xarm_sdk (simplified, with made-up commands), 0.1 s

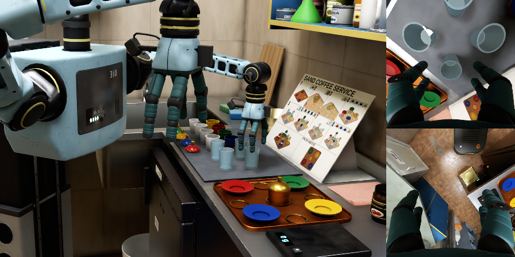R 423 -265 334, 0 0 -100, 0 100 0, 112, tips 19 -66 131, 19 66 131, -19 66 131, -19 -66 131. L 371 462 90, 0 0 -100, 11 99 0, 82, tips 19 49 131, 19 -49 131, -19 -50 131, -19 50 131. Base. Camera 709 -939 526, -35 90 -27, 93 37 3
right.set_servo_cartesian([422.8, -265.4, 334.5, -179.9, -0.2, 179.9])
right.set_gripper_position(850)
right.move_thumb(18.6, -65.9, 131.1)
right.move_index(18.6, 65.8, 131.2)
right.move_middle(-18.6, 65.8, 131.2)
right.move_ring(-18.6, -65.7, 131.2)
left.set_servo_cartesian([371.4, 462.1, 89.8, -179.9, 0.2, 173.7])
left.set_gripper_position(622)
left.move_thumb(18.6, 48.6, 131.1)
left.move_index(18.6, -49.4, 131.0)
left.move_middle(-18.6, -49.7, 131.3)
left.move_ring(-18.6, 49.9, 131.3)
base.move(0.0, 0.0, 0.0)

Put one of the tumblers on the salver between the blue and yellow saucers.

right.set_servo_cartesian([423.1, -265.3, 334.4, -179.9, -0.2, 179.9])
right.move_thumb(18.6, -65.8, 131.2)
right.move_index(18.6, 65.7, 131.2)
right.move_middle(-18.6, 65.7, 131.2)
left.set_servo_cartesian([371.6, 462.1, 88.8, -179.9, 0.2, 173.7])
left.set_gripper_position(553)
left.move_thumb(18.6, 43.6, 131.1)
left.move_index(18.6, -44.4, 131.0)
left.move_middle(-18.6, -45.7, 131.3)
left.move_ring(-18.6, 45.9, 131.3)
base.move(0.1, 0.0, 0.0)
